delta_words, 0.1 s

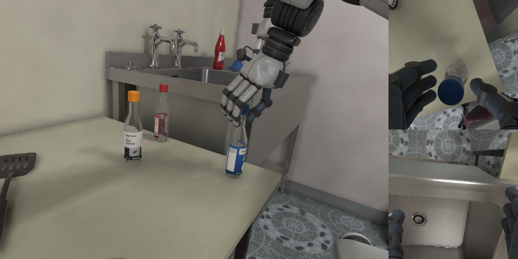R 231 36 814, 0 100 0, -40 0 -92, 126, tips 0 -75 145, 23 74 147, 0 74 147, -23 74 147. L 126 137 557, -26 94 20, 84 12 54, 44, tips 0 32 145, 23 -30 146, 0 -30 147, -23 -30 146. Camera 296, 3 31 95, 100 -9 0

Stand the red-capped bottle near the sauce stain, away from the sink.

R right 0 L up 3 open 1t500502500i500498500m500498500r500498500
